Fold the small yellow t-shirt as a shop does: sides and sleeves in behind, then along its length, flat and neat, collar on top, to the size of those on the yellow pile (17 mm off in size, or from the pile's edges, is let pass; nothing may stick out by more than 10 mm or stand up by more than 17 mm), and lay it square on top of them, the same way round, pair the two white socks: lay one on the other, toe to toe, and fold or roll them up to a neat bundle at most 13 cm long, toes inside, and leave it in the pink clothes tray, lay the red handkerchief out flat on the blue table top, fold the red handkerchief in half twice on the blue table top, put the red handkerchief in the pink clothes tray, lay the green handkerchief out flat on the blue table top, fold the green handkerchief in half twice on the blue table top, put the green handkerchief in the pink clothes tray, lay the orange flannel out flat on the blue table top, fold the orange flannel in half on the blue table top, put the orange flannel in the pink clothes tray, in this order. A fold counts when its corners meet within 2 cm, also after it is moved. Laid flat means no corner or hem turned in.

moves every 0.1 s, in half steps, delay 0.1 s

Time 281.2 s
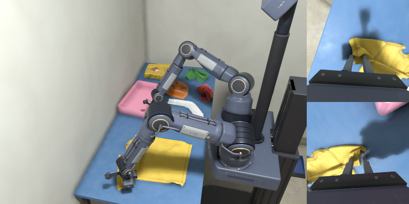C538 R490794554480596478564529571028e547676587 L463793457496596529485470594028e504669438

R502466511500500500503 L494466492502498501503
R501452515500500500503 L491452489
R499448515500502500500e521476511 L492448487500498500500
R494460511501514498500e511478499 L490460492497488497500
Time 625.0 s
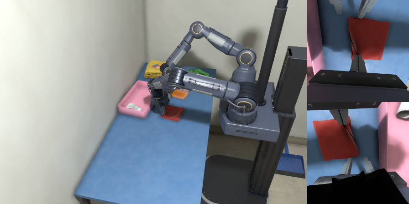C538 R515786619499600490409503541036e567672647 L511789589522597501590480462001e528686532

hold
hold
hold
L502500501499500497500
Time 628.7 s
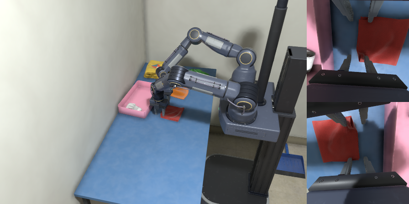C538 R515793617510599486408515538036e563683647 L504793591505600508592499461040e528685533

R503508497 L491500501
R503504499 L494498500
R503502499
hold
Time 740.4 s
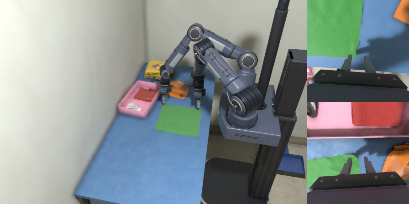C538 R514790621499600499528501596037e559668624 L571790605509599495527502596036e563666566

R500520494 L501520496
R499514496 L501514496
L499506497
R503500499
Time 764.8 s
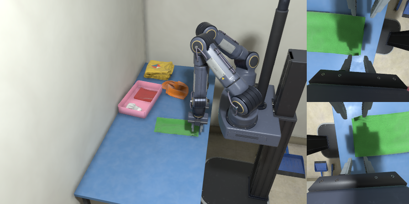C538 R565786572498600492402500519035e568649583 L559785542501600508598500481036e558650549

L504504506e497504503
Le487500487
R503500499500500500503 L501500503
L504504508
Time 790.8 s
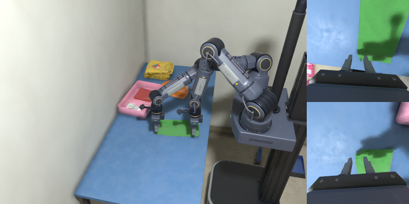C538 R500787549500600501516499599035e567695572 L554786539503600500516500599035e568651536

R507510492502500501500 L515516501503498499500
R508514494503498499500 L514520503
R508516496 L513522504
R504518499502500501500 L509522503502500501500
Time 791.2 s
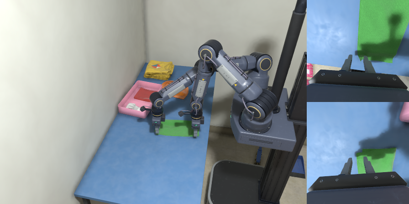C538 R501789547501600503515497599035e567698571 L557790540503600501515499599035e565654536

R504522501 L506520502
R502518501 L502516501
R502512501 L502512501
L502506501
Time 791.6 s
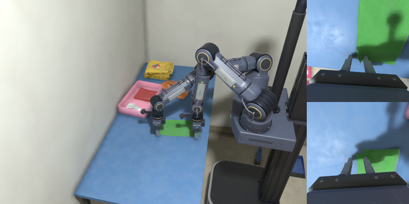C538 R501793547500600503515497599035e568701570 L558794540503600502515498599035e562658536

hold
R502498501
hold
hold
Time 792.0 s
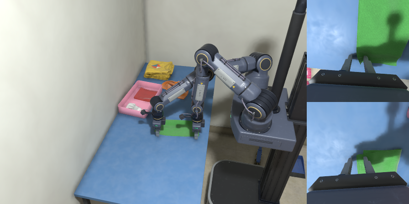C538 R501794547500600503515497599035e568702570 L558794540503600502515498599035e562658536

hold
L502498501
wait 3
R502502501 L502502501
R502504501 L502504501
R504504501 L502504501
R504502501 L502504501
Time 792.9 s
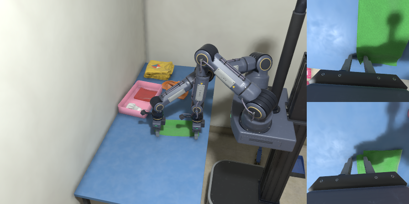C538 R501795547500600503515497599035e568703570 L558795540503600502515498599035e561659536

R504504501 L502504501
R502506501 L502504501
R502506501
hold
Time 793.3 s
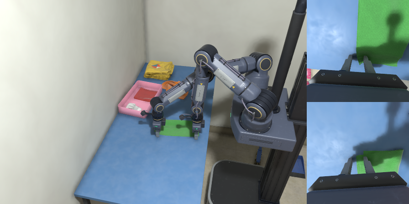C538 R501796547500600503515497599035e568704570 L558796540503600502515498599034e561659536

R504504501
hold
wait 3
R504504501500500500497 L504504501498500499497
R503502503 L503504503
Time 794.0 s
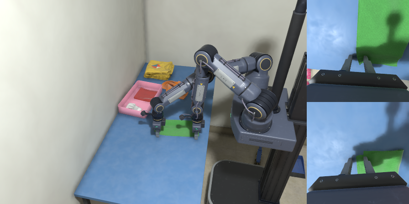C538 R501796547500600504515496599035e568704570 L558796540503600502515498599034e561659536

R503504503500500500495 L503504503500500500495
R504504506 L503502505
R504502506 L503504503500500500496
R504504506500500500496 L503504503
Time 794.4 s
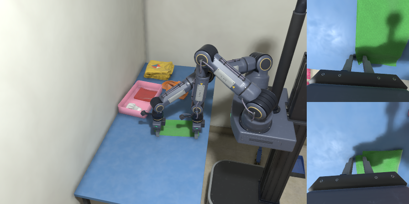C538 R501796548500600504515496599030e568703570 L558796541503600502515497599025e561659536

R504504506500500500493 L503502503500500500497
hold
R505504504500500500497 L503504503500500500497
R504504506 L503504505
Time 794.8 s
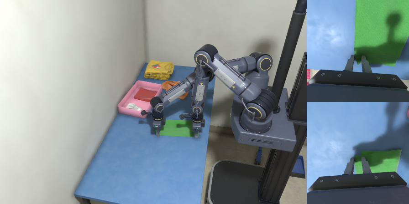C538 R501796548500600504515496599020e567703570 L558796542503600503515497599019e561659536

R504504506501500498496 L503504505500500500497
R504504506
R504504506500500500496 L503502503500500500496
L503504505
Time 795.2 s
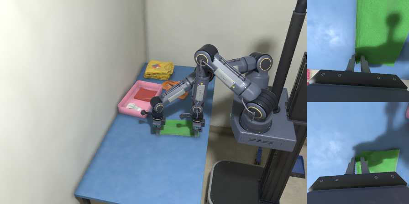C538 R501796549500600504515496599013e567703571 L558796542503600503515497599013e562659537

R504504506500500500494 L503504505500500500494
R506504508501500498494 L503504505501500498494
R504504506501500498495
hold
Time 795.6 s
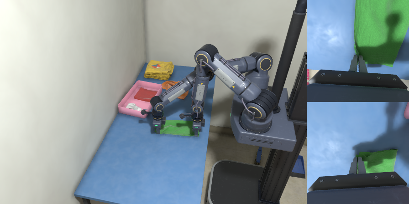C538 R501796550501600505515495599000e567703571 L558796543504600503515496599004e562659537

hold
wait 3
R504502501499500502500
R504498501497500501510
R504494501496498501507
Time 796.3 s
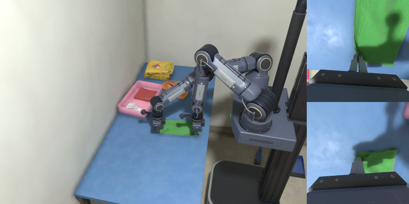C538 R501796550500600504515496599000e567701571 L558796543504600503515496599004e562659537

R504488501495498503513
R504482501495500503500
R503480499496500501523
R503482499
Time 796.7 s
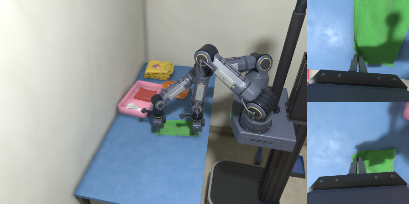C538 R502793550499600501515499599004e567696574 L558796543504600503515496599004e562659537

R504484501500500500524
R504488501
R504490501
hold
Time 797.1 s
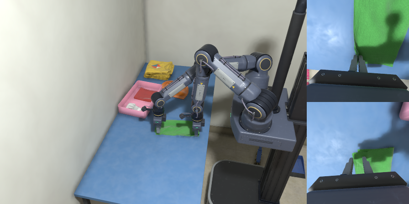C538 R502791550499600500515500599028e567694574 L558796543504600503515496599004e562659537

hold
hold
hold
R502502501
R501504503
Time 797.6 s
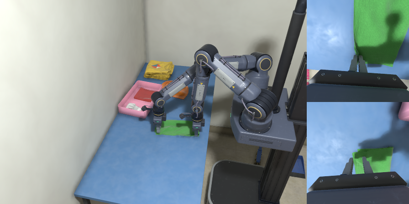C538 R502790550499600500515500599028e567694574 L558796543504600503515496599004e562659537

R501508504
R501510504503500499500
R503512505
R503510503502500501500
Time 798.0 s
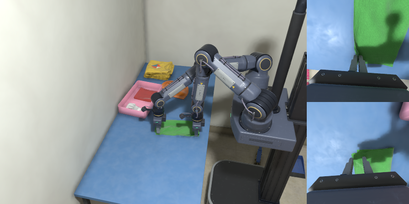C538 R502792551500600502515498599028e567697573 L558796543504600503515496599004e562659537

R501508504502500501500
R501506503
hold
hold
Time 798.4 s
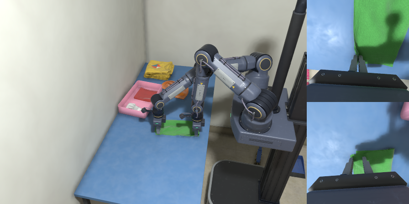C538 R502794551500600503515497599028e567698573 L558796543504600503515496599004e562659537

hold
hold
R502502501
R502504501
R502504501
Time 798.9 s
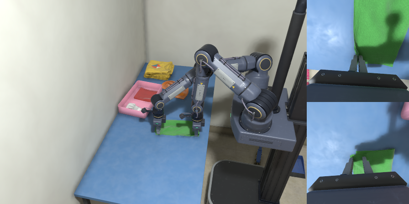C538 R502795551500600502515498599028e567699573 L558796543504600503515496599004e562659537

R502504501
R502504501
R502504501
R502504501
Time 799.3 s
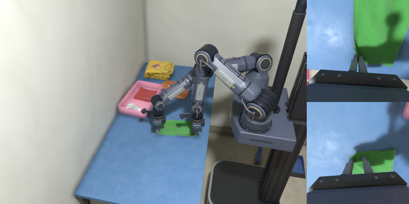C538 R502796551500600502515498599028e567699573 L558796543504600503515496599004e562659537

hold
R504506501
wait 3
R504504501
R504504501500500500500
hold
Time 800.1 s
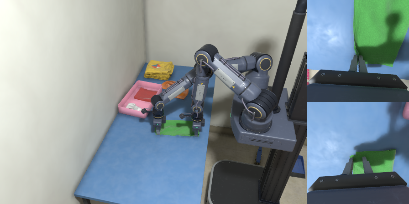C538 R502796551500600502514498599028e567699573 L558796543504600503515496599004e562659537

hold
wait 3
R503506499500500500497
hold
R504504499500500500494
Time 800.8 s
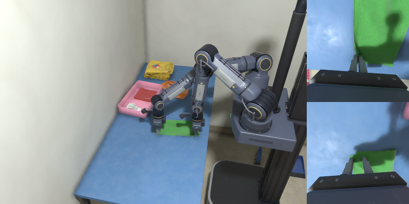C538 R502796551500600502514498599026e567700573 L558796543503600503515496599004e562659537

R504504499
R503504499503500499497
R503506497
R505506497500500500497
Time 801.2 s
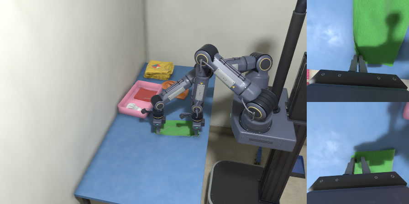C538 R501796551500600503514497599019e567700573 L558796543504600503515496599004e562659537

R505504497
R504504499501502498497
R505506497503500499500
R504506499503500499497
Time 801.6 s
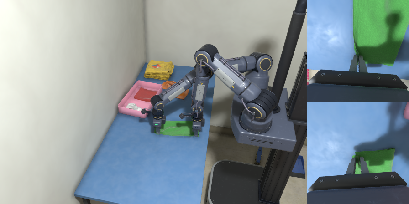C538 R501796551500600503515497599014e567701572 L558796543504600503515496599004e562659537

R504506499
R504506499500500500495
R505506497500500500495
hold
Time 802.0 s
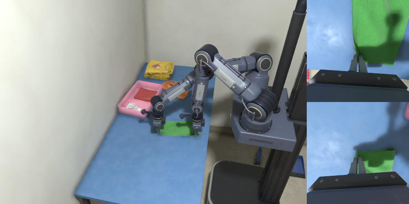C538 R501796550500600503515497599003e567701572 L558796543504600503515496599004e562659537

R504506499503500499495 L502502501
hold
L502504501500500500495
hold
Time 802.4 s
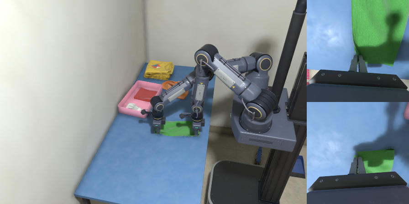C538 R501796550500600504515496599002e567702571 L558796543504600503515496599004e562659537

hold
hold
hold
R506496502498500499500 L501494503
R505486504 L503484503
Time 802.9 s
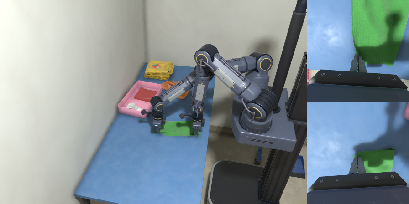C538 R501796550500600504515496599002e567701571 L558795543503600503515496599001e562659537

R504472508 L503472505497498501500
R505460510497500501500 L503462509
R508454515496500501500 L506458515496500501500
R508454522494500500500 L506458519494502500500
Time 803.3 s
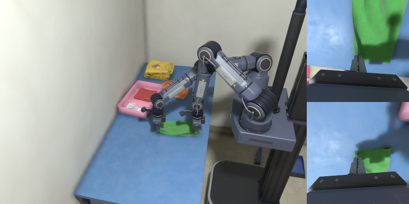C538 R502790552500600502515498599002e567692574 L559789545503600502514497599001e569652539

R507458528494502500500 L506460527493502502500
R508460532491502501500 L506462532491500501500
R507464534491502501500 L509466535491500501500
R508468539491502501500 L509470537491502501500
